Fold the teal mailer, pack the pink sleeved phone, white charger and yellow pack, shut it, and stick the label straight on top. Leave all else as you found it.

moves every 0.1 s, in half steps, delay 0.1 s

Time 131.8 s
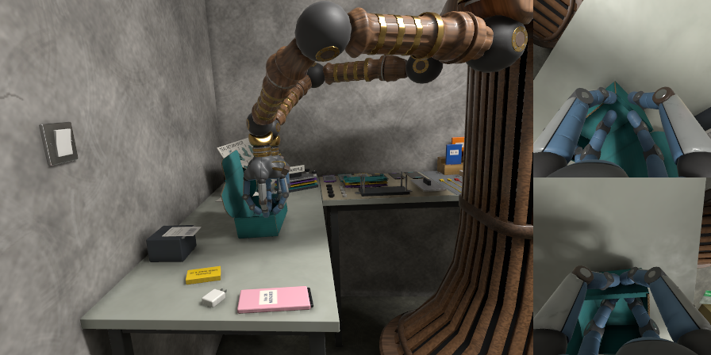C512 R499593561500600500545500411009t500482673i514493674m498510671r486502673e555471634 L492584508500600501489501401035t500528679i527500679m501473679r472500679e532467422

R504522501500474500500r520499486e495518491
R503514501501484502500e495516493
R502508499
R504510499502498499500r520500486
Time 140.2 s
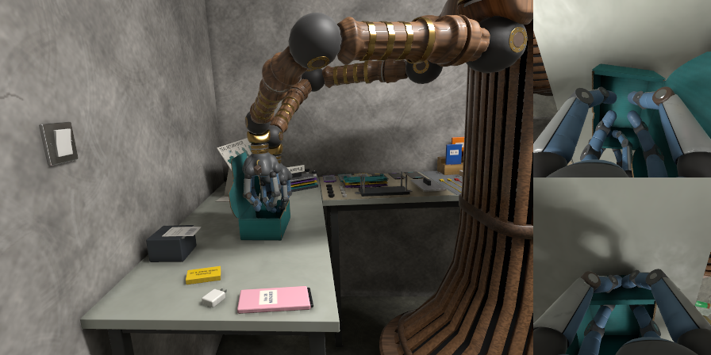C512 R501600561500600500554500416010t500488677i512499672m497518676r483503676e554475633 L490584521499600502422500437036t500528679i527500679m501472679r472500679e529471433

L500566513
Rt500507496i495502497m503492496r510496495 L503572508e497550522
Rt500500499i499500500m500499500r501500500 L502566506e498546524
Rt500499500i501500500m500501500r499500500 L501550504e501538515
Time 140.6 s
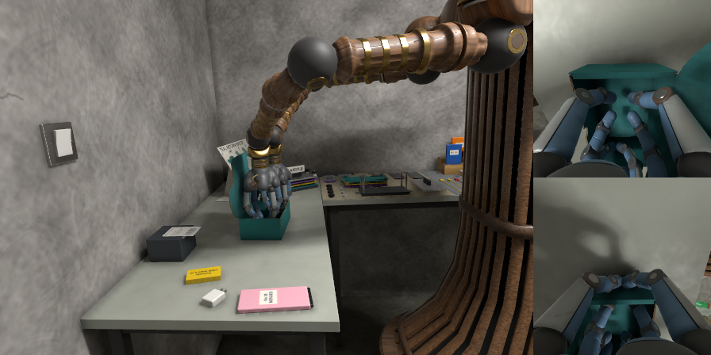C512 R501600561500600500554500416010t500488677i512499672m497518676r482503676e554475633 L489598524499600502416500445036t500528679i527500679m501472679r472500679e528481437

Rt500499500i502500500m500501500r499499500 L502538499e501530510
Rt500498500i503501500m501502500r498499500 L502528499e500524513
R502500499t500497499i503501500m501503499r498499499 L502530499m499500500e501524510
R500500500t500486500i513501503m503512501r490498500 L501536497i501500501
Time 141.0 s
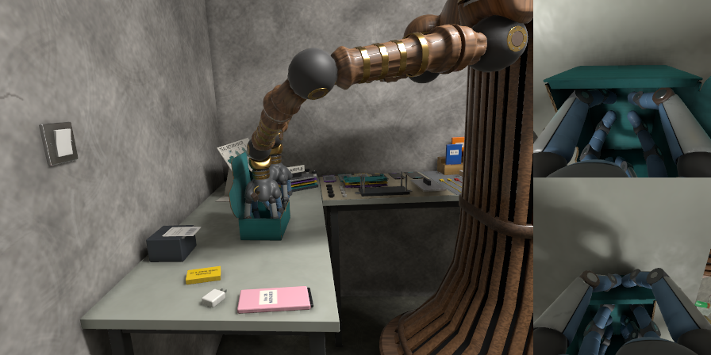C512 R501600561500600500554500416015t500485678i515498673m496520676r480504677e554475633 L489606525499600502416500445036t500527678i527500678m501472679r472500679e528485440

R496498499t500481501i520501505m503517502r481497501 L501536497
R492496496497498499500m504520503r480496502 Lt500499500i498500500m499503499r504500499
R494494496t500493501i510501503m504518503r483496501 Lt500496498i493500497m499508497r509500496
R497494497i503500502m504515503r489497501 Lt500492496i487500494m499514494r514500493
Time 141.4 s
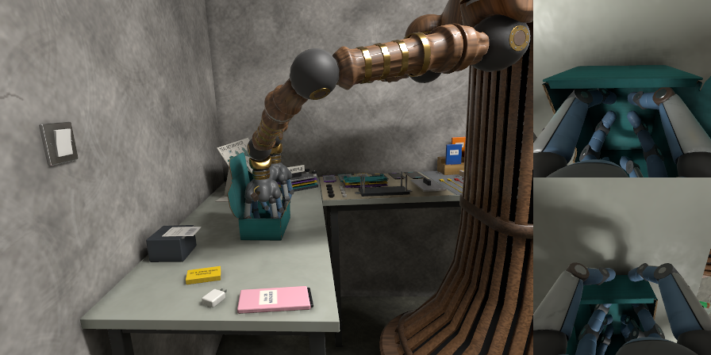C512 R500599561500600499554499416048t500466678i533500677m498534677r462500678e554476633 L489606525499600501417500445034t500526677i526499677m501473677r474499678e528486441

R497492497498498501500i500500501m503512502 Lt500491496i486501493m499515493r515501492
R501484496496498501500m503509502r498499501 Lt500491497i487501493m500514493r513501493
R506470498492500503500r500500501 Lr509500495
R511460500491500503500m501502500r502500500 Lt500502503i497500499m500503499r503500499
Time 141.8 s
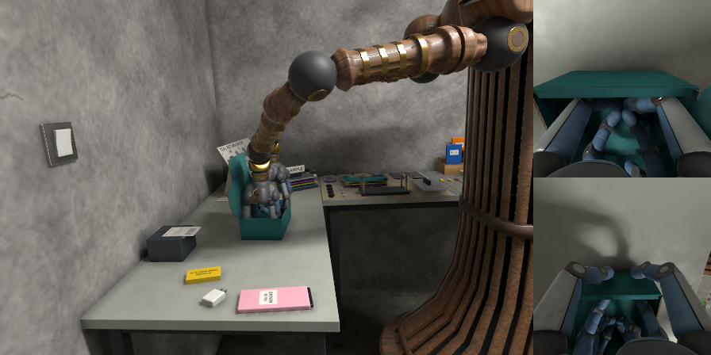C512 R499598560500600498555498417060t500466679i535500678m501545679r455499679e554475634 L488608524498600501417498445005t500513669i512500670m500488670r489500670e527487441

R511456500491500503500m501500500r504500500e518480528 Lt500506505i501500502m500499502r499500502
R508454497492502503500t500505500i496500500m499494499r504501500e512474517 Lt500508506i505500504m500495504r495500504
R505452496496506499500m498487499r510501500 Lt500509507i507500505m500492505r492500505
R503464497499520498500t500505500i496500500m498487499r512501500 Lt500510508i509499506m500491506r490499506
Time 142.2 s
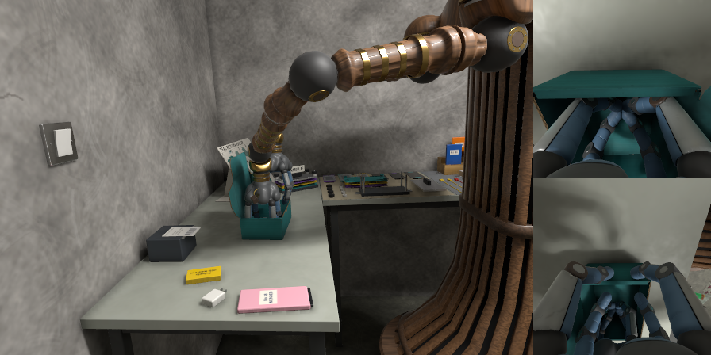C512 R501587560497600491554494416056t500468679i533500679m501543679r459499679e559468641 L488608525498600501416499445005t500513670i512501670m500488670r489501671e528487440

R497484497503544497500t500503500i496500500m499487500r511500500 Lt500511507i510499506m500489506r489499506
R492498496506560494500m500495500e482494472 Lt500512507i511500506m500489506r489500506
R490504497508564493500m500495500 Lt500513507i512500506m500489506r489500506
R491504499509566495500t500503499i496500499m500496498r504500498e481498469 Lm500488506r489500506
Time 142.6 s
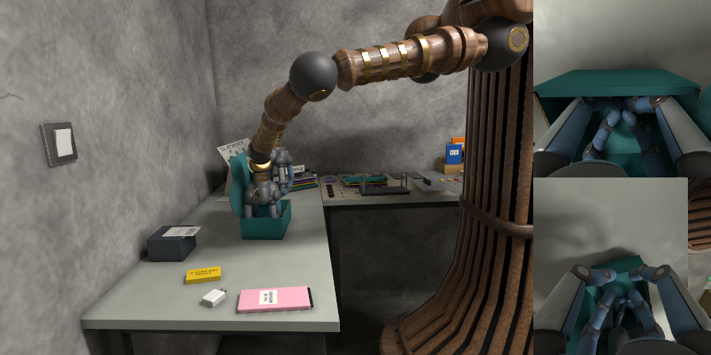C512 R501584560498600494528495404039t500472679i529500679m500531679r471500679e558466638 L488607525498600502416499445008t500514671i513501672m500486672r486500672e528487440

R493504498507566495500t500500501i499500500m500497500r500500499e484496472 Li512499506r489500506
R493500498505550496500t500499500r499500500 Lt500512507m500489506
R497500499503522497500i501500501 Li511499506m500489506r489499506
R500500500r498500501
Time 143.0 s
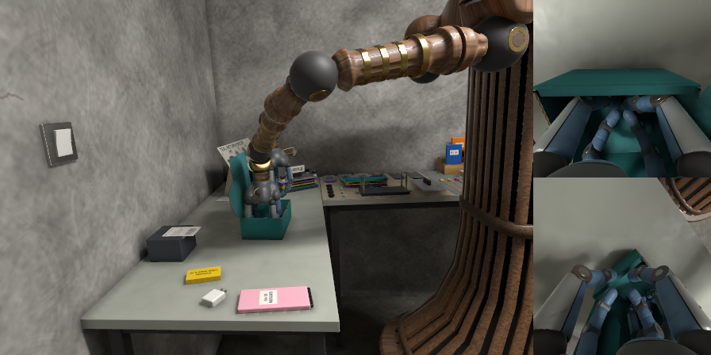C512 R499585559500600500480500402036t500472679i527500678m500528679r473500678e554465633 L489607525498600502416500445012t500515672i516501672m500484673r484501673e528487440

hold
Rr499501501
Rr499501501
Li511499506
R497500497 Lr489499506
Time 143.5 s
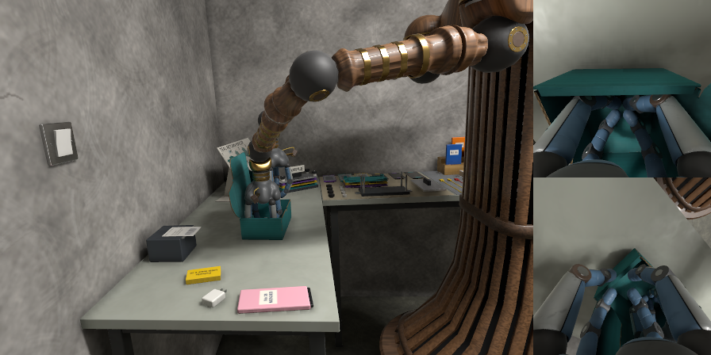C512 R499585560500600500480500402036t500472679i528500679m500528679r472499679e554465633 L489607525498600502416500445012t500515672i516501673m500484673r484501673e528487440

hold
hold
hold
R505506502r499502500
R508514506500498500500 Lt500512507
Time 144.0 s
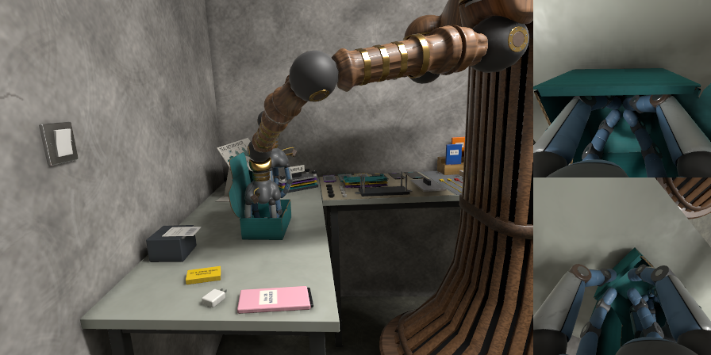C512 R499585559500600500480500402036t500472679i528500679m500528679r472499679e554465633 L489607525498600502416500445012t500515672i516501673m500484673r484500673e528487440

R506522506r500501500
R501524502
R502530499
R502538499i502500501r498500501e492520488
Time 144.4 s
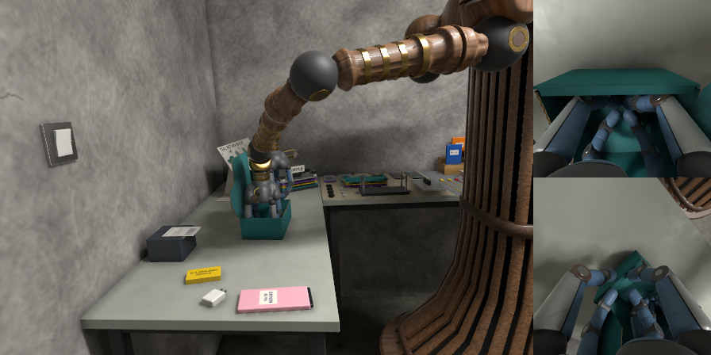C512 R500587560499600499481499402036t500472679i526500678m500528679r473501678e555467634 L489607525498600502416500445013t500516673i517501673m500483673r483500674e528487440

R503544501e492522488
R503548501i508501505r492501505e492530490
R505552502i512501508r488501508e493536492
R505554502i516501510r484502510e497538497
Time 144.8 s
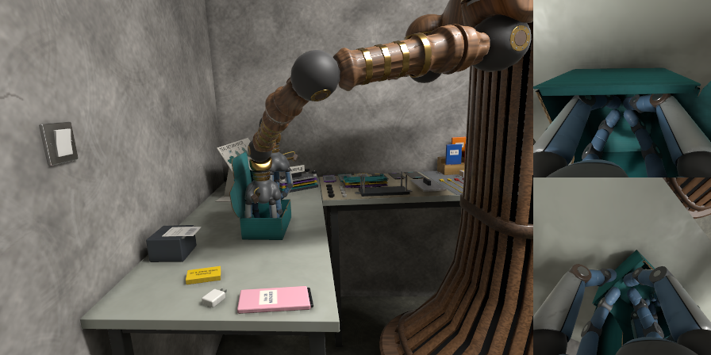C512 R499589560499600500480500402036t500472678i517500671m500528679r483499672e554468632 L489607525498600502416499445015t500516673i518501673m499482673r483501674e528487441

R506554504i519501512r481502512
Ri522502513r479502513
R496504499500500500500t500499500i526502513m500502500r475503513 L496504501500500500500
R498502501i529502514r472503514
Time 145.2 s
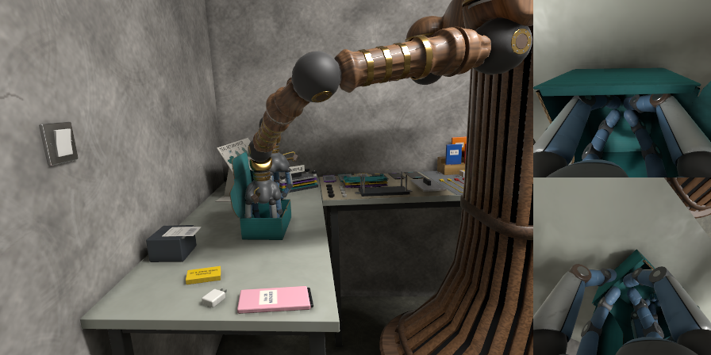C512 R499589560499600501480500402036t500472678i517500672m500528679r483499673e554467632 L489607525498600502416499445015t500517673i518501674m499482674r482500674e528488440

Ri528501511m500501500r472502510
Ri525502509r475502508
Ri524500508r477502507
Ri517500505 Lt500506503
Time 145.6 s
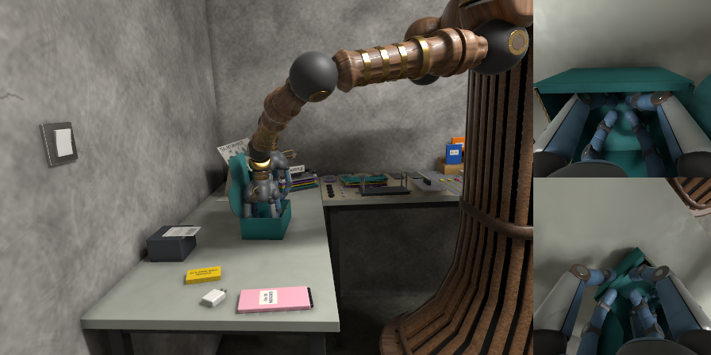C512 R498587560498600500480500402038t500471678i531502681m500529679r470501680e554467633 L488606526498600502416499445024t500521676i522499676m500478676r478500677e527487440

R510510505499498496500i508498502
R516502509498496494500i500497500r481501506
R515498512495490498500i496496498e510500518
R511498513490480501500i493494497r487499503 L503508497
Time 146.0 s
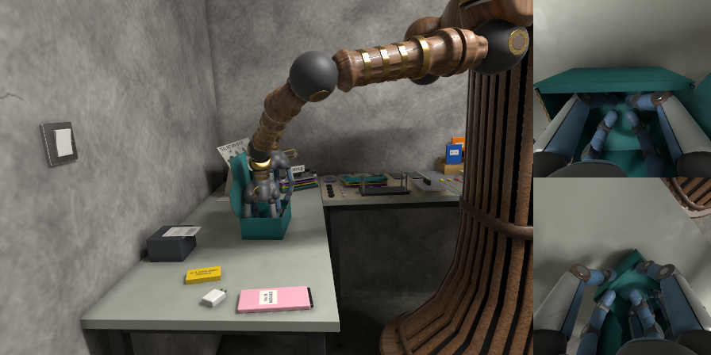C512 R500586560498600499482499402038t500471678i543506685m500529679r464503682e556465635 L488606526498600502416499445024t500521676i522499676m500478676r477500677e528487440

R508500516484468508500i492494497r492498502 L508504497
R506504517479458512500i492493497r499499500 L514494497
R503506520476454515500i493492497r505500498e546536565 L519474500499498498500
R502506518476454517500i495491498r511500496 L516448499
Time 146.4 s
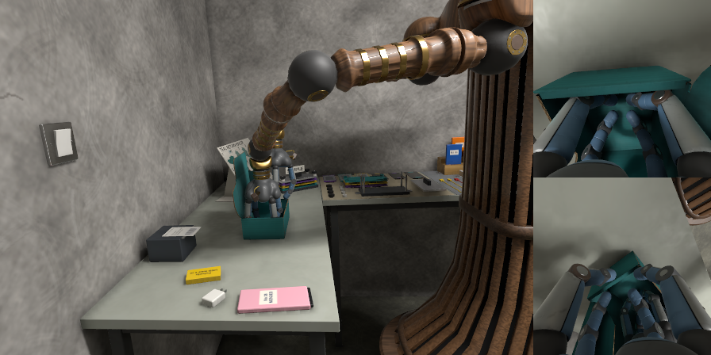C512 R501586562494599487503487401038t500471678i534507681m500529679r454500685e562468645 L489606526498600502416499445030t500525678i524498677m499475678r474500679e528486439

R502506518476454517500i498491499r512500496e526530533 L511426496500500500500t500501500i504503501m500498501r499500500e500456487
R502506512474454517500i499496500r511500497e551570554 L509416495t500503500i504501501m500496501r497500500e501448485
R498502513474456517500i499500500r507500498 L516418484499498498500t500509500i509500501m500491501r491500500e504450482
R501506515476458517500i500502500 L526430472499494498500t500513500i513500500m500487500r486500500e509458465
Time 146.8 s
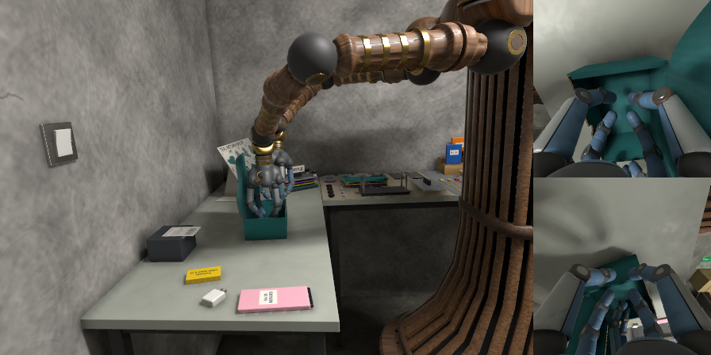C512 R500587565491594466539472412038t500471678i529498678m500529679r467500680e573477658 L491591526497600502417499444036t500528679i528500679m500472679r472500679e528476436

R500502506485474512500 L532452440499492498500t500516500i516500500m500483500r483500500e516462443
L535480407499490498500t500517500i518500500m500482500r482500500e525474419
L523500384499492498500t500517500i519500500m500482500r482500500e530490411
L507510375499494498500t500517500i519500500m500482500r482500500e535498412
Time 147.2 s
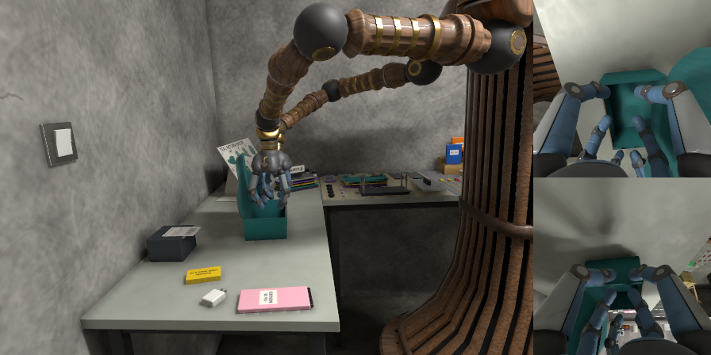C512 R500588567492588454558466426038t500471678i529500679m500529679r471500679e580488663 L499580511498600501421499439078t500549679i548500679m500452679r452500679e534466417

R501500497500500500500 L499514375499494498500t500517500i518500500m500482500r482500500e538502415
L498514378499496498500t500517500i518500500m500482500r482500500e541502418
R503500501 L500514377499496498500t500517500i518500500m500482500r482500500e543502424
L500514377499496498500t500514500i516500500m500484500r484500500e546502427
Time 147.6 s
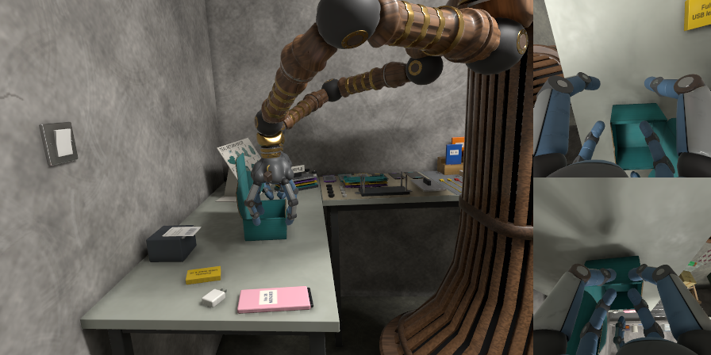C512 R500588566492588454558466426038t500471678i529500679m500529679r471500679e580488663 L498583486498600501423499436117t500569679i568500679m500433679r432500679e541465402

L498514378499496498500i510500500e550502430
L500514377498496501500t500504500e550502436
L498512378498496501500e548504443
L498512380498496501500e547506447
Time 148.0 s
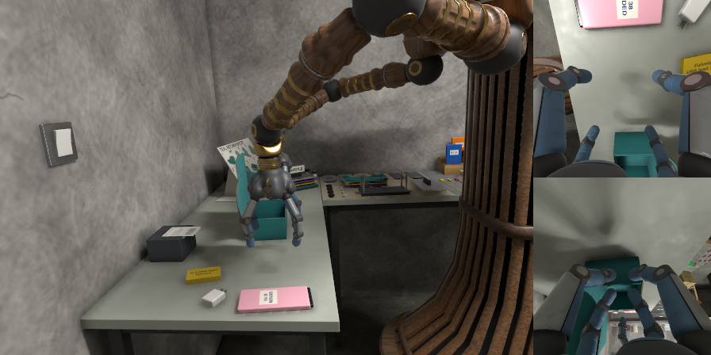C512 R500588566492588454558466426038t500471678i529500679m500529679r471500679e580489664 L498587456499600501425500434146t500583679i583500679m500417679r417500679e556464382

R502500499 L500514379500494500500e550508449
L500514379500494500500e549508453
L498512380497496499500e547510458
L497510389497496499500e538512468
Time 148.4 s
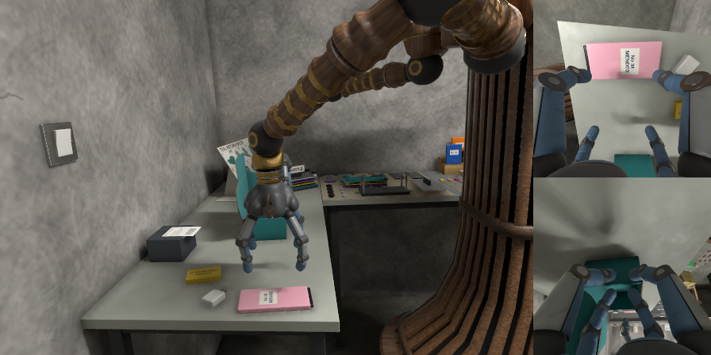C512 R500588566492588454558466426038t500471678i529500679m500529679r471500679e580489663 L497590429499600501427500431146t500583679i583500679m500417679r417500679e568465370

L500506432
L501502478
hold
hold
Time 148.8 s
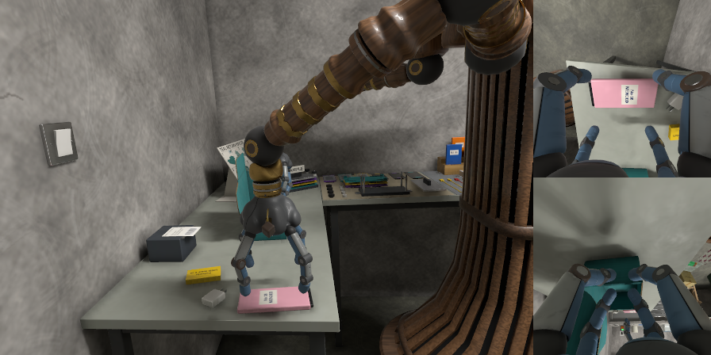C512 R500588566492588454558467425038t500471678i529500679m500529679r471500679e580489663 L497591416500600501428500430146t500583679i583500679m500417679r417500679e572466368

L503498503
hold
R504498501 L503498501
R505498502
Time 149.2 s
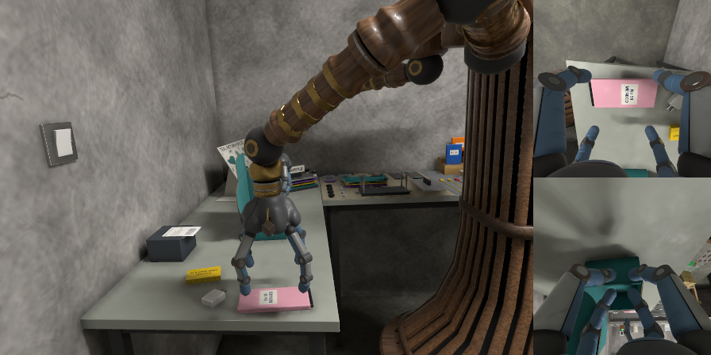C512 R500588566492588454558466426038t500471678i529500679m500529679r471500679e580489663 L497591416500600500428500430146t500583679i583500679m500417679r417500679e572466368

hold
L503498503
hold
hold
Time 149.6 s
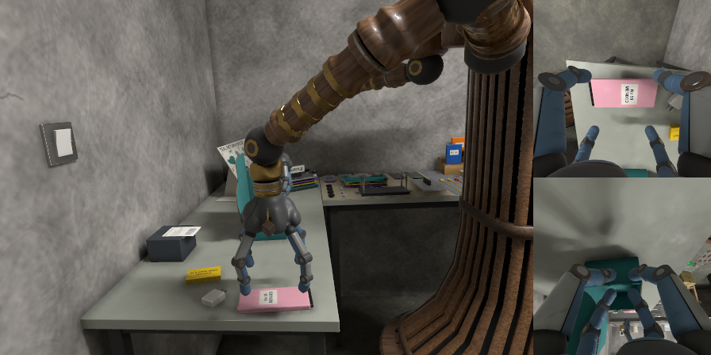C512 R501588566492588454558467426038t500471678i529500679m500529679r471500679e580489664 L497591416500600500428500430146t500583679i583500679m500417679r417500679e572466368

R509498497496492499500t500504501i496500501m500495500r506500500 L501500502500484500500
R514498493492484501500 L501502502500468500500
R514498491492482501500t500505500i495500500m500495500r506500499 L503504501500464500500
R513498494492484501500t500503499i496500498m500497499r504500498 L503504501501464502500e493504505
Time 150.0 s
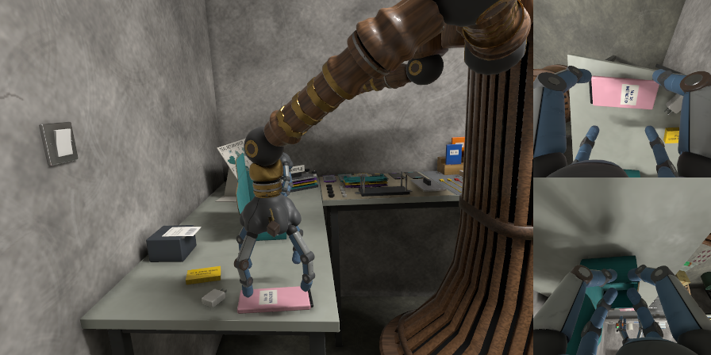C512 R502588565495586450563464432031t500475679i526500680m500525679r475500679e582493664 L497592417500600500440500420146t500583679i583500679m500417679r417500679e572467368

R509498497494490502500t500507496i489500495m500490495r510500495 L503504501500462500500
Rt500511494i483500491m500483491r517500491 L503502501500464500500
Rt500513493i481500489m500480489r520500489 L503504501500464500500
Rt500495502i506500503m500506503r494500503 L503504501500464500500e488506508
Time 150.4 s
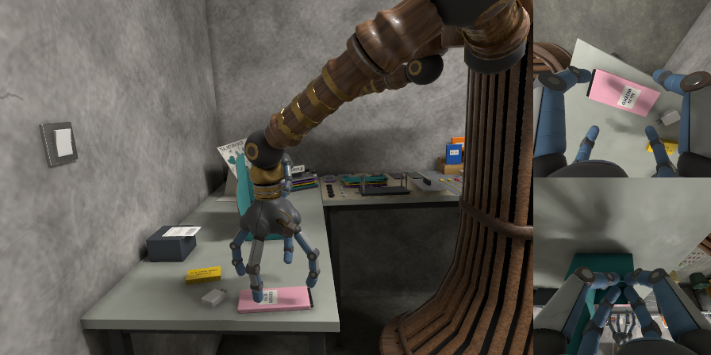C512 R504587564498585447568462437013t500483675i515500675m500515675r486500674e583495664 L497593417500600500462500408146t500583679i583500679m500417679r417500679e571467368

Rt500493504i508500505m500507505r492501505 L501504502500464500500
Rt500493505i510501506m500510506r489501506 L501504502500464500500
Rt500500501i500500501m500499500r501500500 L503504501500464500500
Rt500507496i490500495m500490494r510500495 L503504501500464500500e490500508
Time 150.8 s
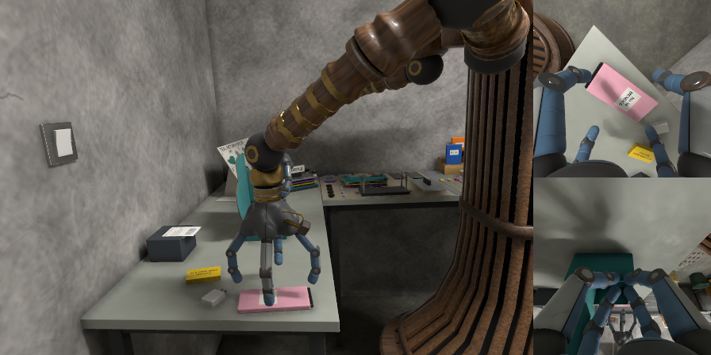C512 R504588564498585447568462437020t500479678i519500677m500519677r482500677e583495664 L497594417500600500490500401146t500583679i583500679m500417679r417500679e571467368

Rt500500501i502500501m500502501r497500501 L503504501500464500500
Rt500497502m500506503 L501504502500464500500
L501504502500464500500
L503504501500464500500
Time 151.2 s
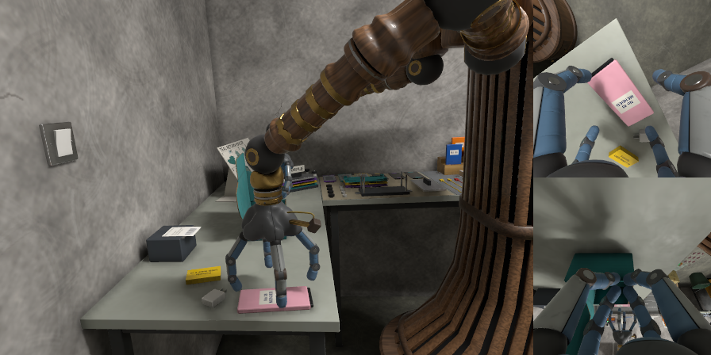C512 R504588564498585447568462437021t500479679i520500678m500520678r480500678e583495664 L497596417500600500522500402146t500583679i583500679m500417679r417500679e570468369

L503504501500464500500
L501504502500464500500e490502508
L501504502500464500500
L503504501498464501500
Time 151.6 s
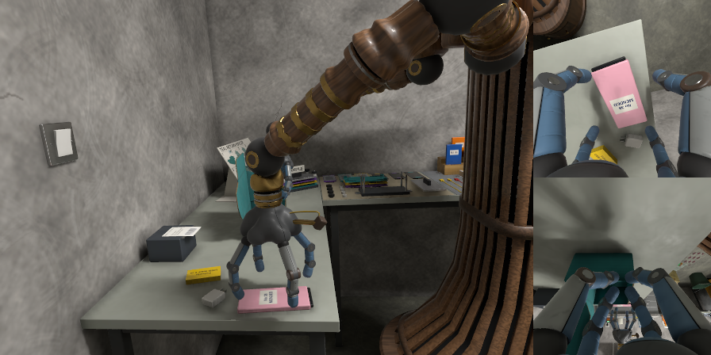C512 R504588564498585447568462437023t500478679i521500678m500521678r478500678e583495664 L497597417500600501545501411146t500583679i583500679m500417679r417500679e570468369

L503504501498464501500
L503506501500466500500
L503516501500480500500
L503528501t500494500i498500500m500502500r502500500e486522509
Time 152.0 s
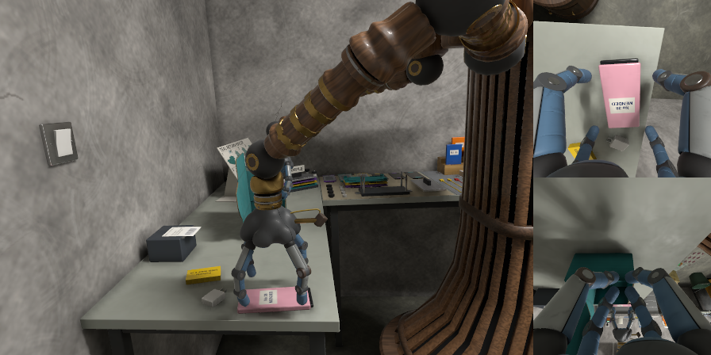C512 R504588564498585447568462437023t500478679i521500678m500521678r478500678e583495664 L496599417500600500569500428146t500583679i583500679m500417679r417500679e569470369

L503532501t500492500i496500500m500504500r505500500e486524509
L502528499t500494500i496500500e488524508
L503516501t500499500i496500500m500504500r505500500
Li496500500m500504500r505500500
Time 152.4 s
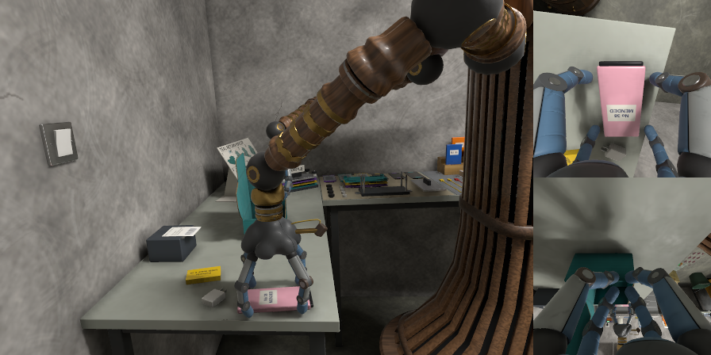C512 R504588564498585447568462437023t500478679i521500678m500521678r478500678e583496664 L496606417500600500570500428136t500576679i580500679m500420679r421500679e567474370

L503498501i495500500m500505500r505500500
Lt500499500i495500500m500505500r505500500
Lt500497500i495500500m500505500r505500500
Lt500496500i495500500m500505500r505500500
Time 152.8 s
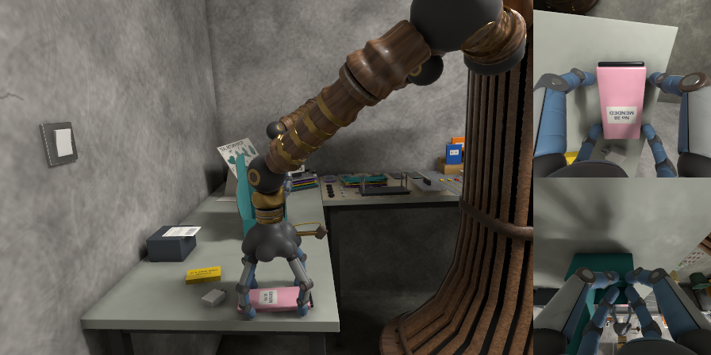C512 R504587564498585447568462437023t500478679i521500678m500521678r478500678e583496664 L497606417500600500570500428132t500577679i575500679m500425679r426500679e567474370

Lt500495500i495500500m500505500r505500500
Lt500496500i495500500m500505500r505500500
Lt500495500i495500500m500505500r505500500
Lt500495500i495500500m501500500r500501500
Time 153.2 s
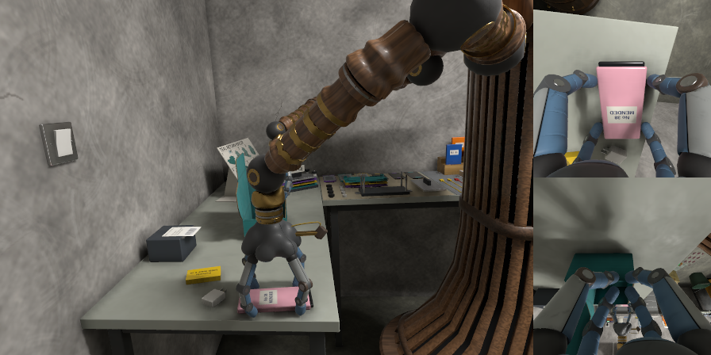C512 R504588564498585447568462437023t500478679i521500678m500521678r478500678e583496664 L496606417500600500570500428121t500571679i570500679m500430679r431500679e567474370

Lt500495500i500500499m500499500r499500500
Lt500497499i494500499m500506499r506499499
Lt500492499i485501498m499517498r516500498
Lt500486497i476501496m499526495r524500495
Lt500484498i477501496r523499496
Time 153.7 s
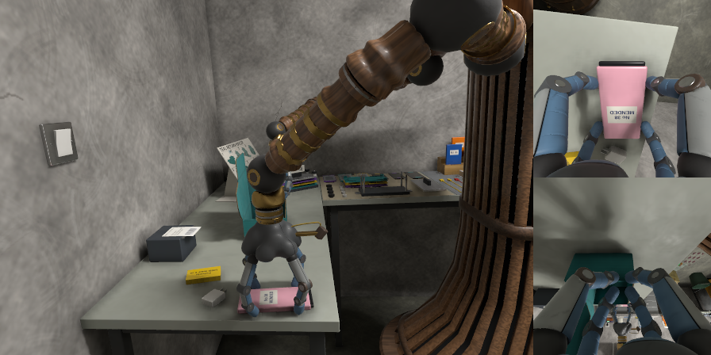C512 R504588564498585447568462437023t500478679i521500678m500521678r478500678e583496664 L497606417500600500570500428114t500567679i566499678m501434679r435502679e567474370

Lt500484497i479503496m497521496r521496496
Li480505496r520494496
Li480507496m495519496
Lr520493496
hold
Li480509496m494520496r520492496
hold
L501496502
Li480510496m493520496r520491496
hold
L502496499i480511496m492520496
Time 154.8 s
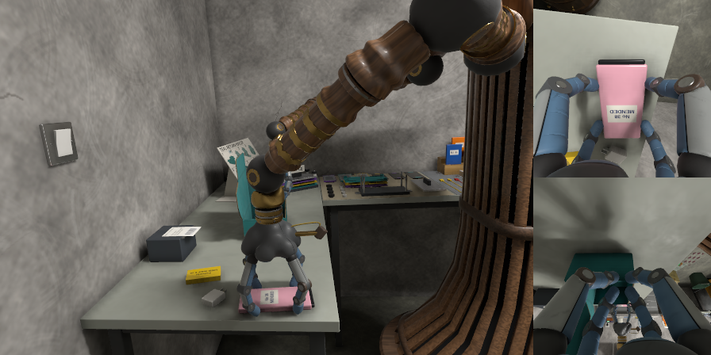C512 R504588564498585447568462437023t500478679i521500678m500521678r478500678e583496664 L496606417500600500570500428110t500565678i564497678m503436678r437503678e567474371

hold
Li480512496m491519496r520490496
R502502499 L503478501
R502508499 L503446501
R503510501 L502426506t500486498i480514496m490520496r520489496e508456497
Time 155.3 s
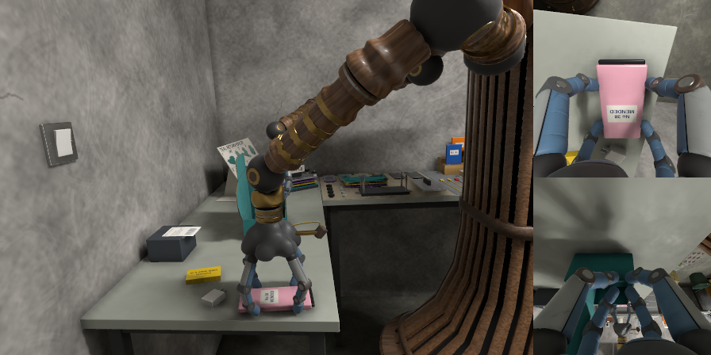C512 R504588564498585447568462437023t500478679i521500678m500521678r478500678e583496664 L496603417500600500570500428110t500566678i564498678m503436678r437503678e569470370

R503512503 L502426512500502500500e501454504
R503512501 L504440537500510500500e491466512
R503512501 L505458575500524500500m489519496r520488496e474482524
R501512502 L505470604500532500500e453490542
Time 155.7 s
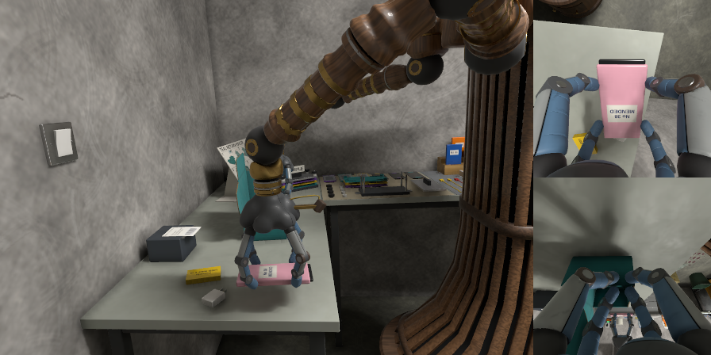C512 R504590564498585447568462437024t500478679i521500678m499521679r478500678e583497664 L497590421499600500567500426110t500566679i564498678m503437678r437503678e569463370

L504480619500536500500e444496551
Rr501498501 L506486625500538500500m488519496r520487495e438502560
Rm502499500 L506486625500538500500e438506564
Rr501497501 L506486625502536499500e439508568
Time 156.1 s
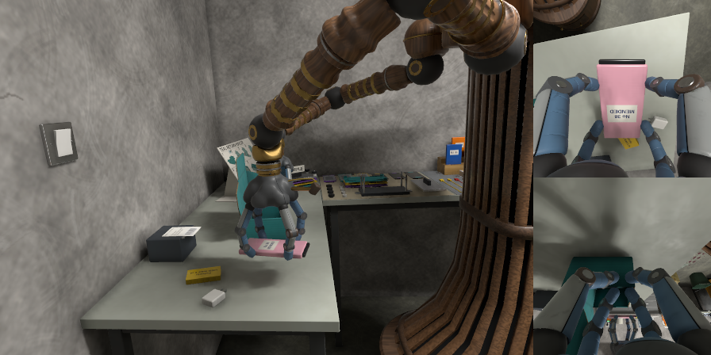C512 R504591564498584446568462437025t500478679i521500678m499523679r478502679e583498664 L497586445499600500545500411110t500566679i564498678m503436678r437502678e558460380

Rr501496500 L507486623502536499500m487519496r520486495e443510568
Rm502498500 L507486623500538500500e443510575
Rm503497500r501495500 L507486625500538500500e445514579
L505484625500536500500e447514584
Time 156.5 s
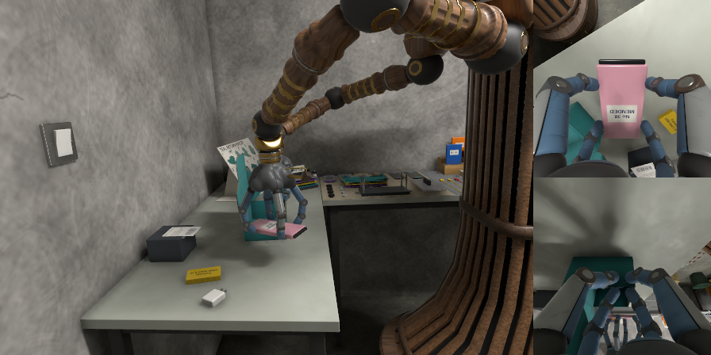C512 R504591564498584446568462437025t500478679i521500678m499523679r478502679e583498664 L498583476499600500514500401110t500566679i564498678m503436678r437502678e543462400

L505486623502536499500e451514589
Rr501495500 L505486623503538501500m485519496r520486496e456512592
L507486623501538502500e460514592
Rr501494500 L503490611501540502500e465520593
